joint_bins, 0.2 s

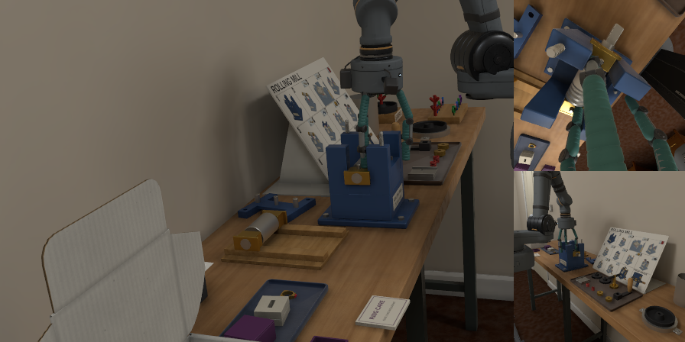R joints 7 -40 3 139 -12 42 40, 414 100 128, 4 1 -100, -29 -96 -2, 92. Torso joints 743. Base. Camera 82 1393 511, 41 -87 -28, -91 -39 -12

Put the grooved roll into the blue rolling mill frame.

128 128 129 128 128 128 128 166 128 128 128 128
